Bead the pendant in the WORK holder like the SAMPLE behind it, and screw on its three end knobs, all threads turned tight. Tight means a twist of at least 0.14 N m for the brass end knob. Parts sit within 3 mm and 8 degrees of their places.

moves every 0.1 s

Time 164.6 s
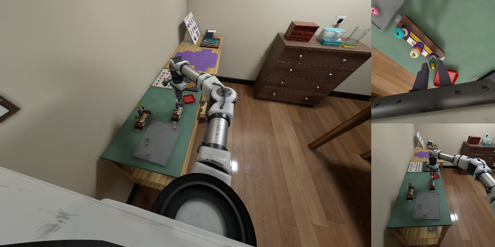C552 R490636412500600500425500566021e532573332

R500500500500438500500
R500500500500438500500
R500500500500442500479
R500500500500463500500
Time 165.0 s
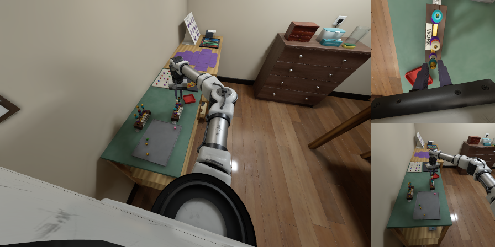C552 R490636412500600500401500486021e533573332

R500500500500485500500
hold
hold
hold
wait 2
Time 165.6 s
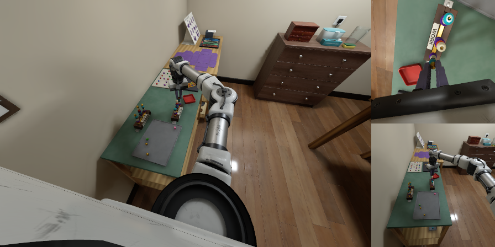C552 R490636412500600500404500473012e533573332

R500500500500525500500
R500500500500549500500
R500500500500561500500
R500500500500561500500
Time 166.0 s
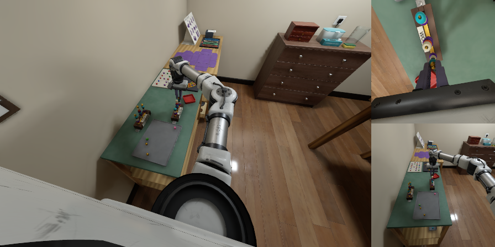C552 R491636412500600500407500537012e532573332

R500500500500562500500e501503500
R500500500500562500500
R500500500500562500500
R500500500500561500500
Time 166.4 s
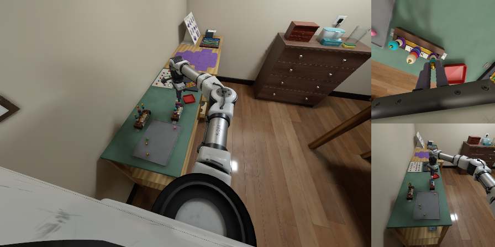C552 R491636412501600500470500595012e532573332

R500500500500561501500
R500500500500562501500
R500500500500562500500
R499500500500562500500
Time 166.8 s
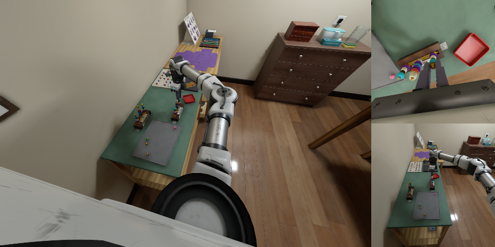C552 R490636412500600500554500584012e533573332

R499500500500562500500
R500500500500562500500
R500500500500561500500
R500500500500561500500
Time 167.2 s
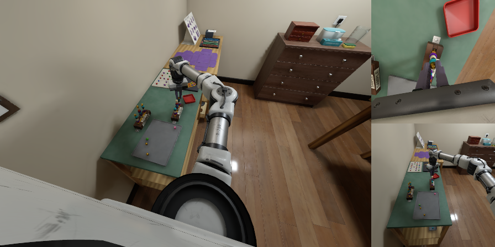C552 R490636412500600500597500524012e533572332

R500500501500562501500e500503501
R500500501500562501500
R500500500500562500500
R500500500500562500500
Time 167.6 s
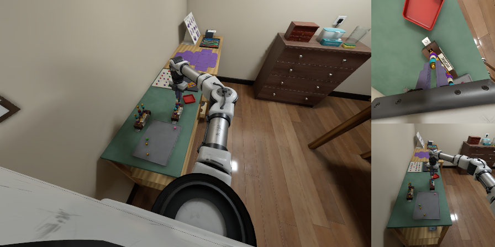C552 R490639416500600500574500433012e533575337

R500500500500562500500
R500500500500561501500
R500500500500561501500
R500500501500562501500
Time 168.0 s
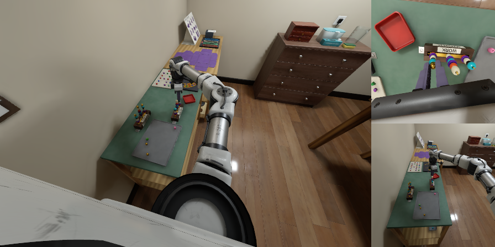C552 R490639416500600500507500400012e533575337

R500500501499562500500
R500500500500558500500
R500500500500537500500
R500500500500515500500
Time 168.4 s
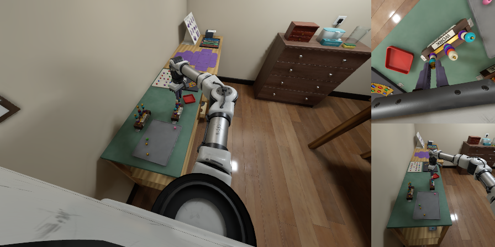C552 R490639416500600500437500422012e533574337

hold
hold
R500500500500500500510
R500500500500500501508
hold
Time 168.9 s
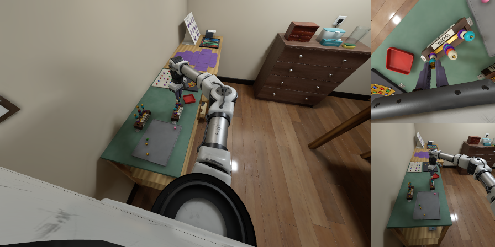C552 R490639416500600500435500424012e533574337

hold
hold
hold
R500500500500496500500
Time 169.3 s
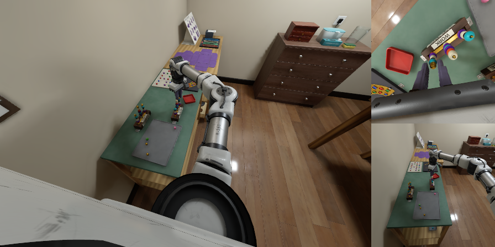C552 R490639416500600500435500424020e533574337

R500500500500476499500
R500500500500453499500
R500500500500441500500
R500500500500439500500
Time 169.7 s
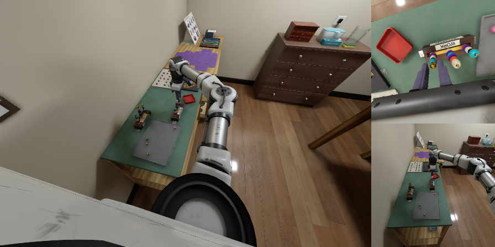C552 R490639416500600500484500401020e533574337

R500500500500438500500
R500500500501438500500
R500500500501438500500
R500500500500439500500
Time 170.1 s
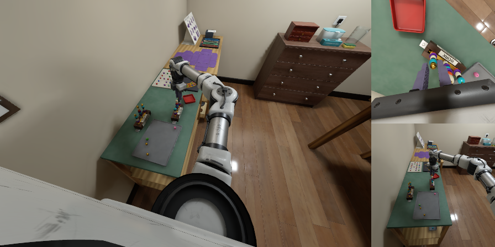C552 R490639416500600500566500424020e533575337

R500500500500438500500
R500500500500438500500
R501500500500438500500
R500500500500439500500
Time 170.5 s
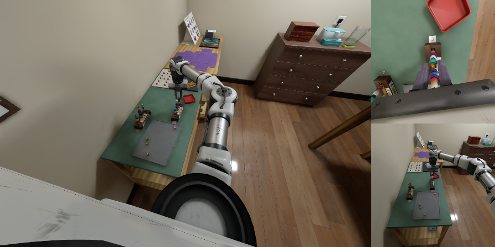C552 R490639416500600500600500502020e533575337

R500500500501439500500
R500500500501438500500
R500500500500438500500
R500500500500438500500
